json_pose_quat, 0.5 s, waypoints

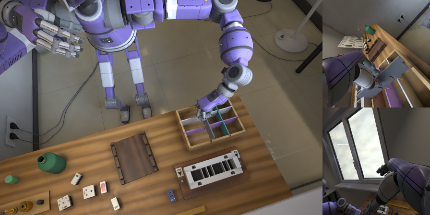R 383 35 548, 1 85 -53, 89 23 39, 96, tips 15 -12 123, 21 106 124, 4 106 125, -13 107 122. L 464 396 121, 31 -2 -95, -19 98 -9, 0, tips 15 -39 125, 24 -53 127, 6 -54 125, -10 -42 59. Base. Camera 777 210 896, -44 1 -90, 12 99 -4
{"right": {"position": [0.383, 0.035, 0.548], "rotation": [0.251, -0.460, -0.742, -0.418], "gripper": 0.096, "thumb": [0.015, -0.012, 0.123], "index": [0.021, 0.106, 0.124], "middle": [0.004, 0.106, 0.125], "ring": [-0.013, 0.107, 0.122]}, "left": {"position": [0.464, 0.396, 0.121], "rotation": [0.156, -0.101, 0.982, -0.028], "gripper": 0.000, "thumb": [0.015, -0.039, 0.125], "index": [0.024, -0.053, 0.127], "middle": [0.006, -0.054, 0.125], "ring": [-0.010, -0.042, 0.059]}, "base": [0.000, 0.000, 0.000]}

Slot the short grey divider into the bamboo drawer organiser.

{"left": {"position": [0.464, 0.396, 0.108], "thumb": [0.018, -0.047, 0.122], "index": [0.023, -0.047, 0.125], "middle": [0.006, -0.051, 0.124]}}
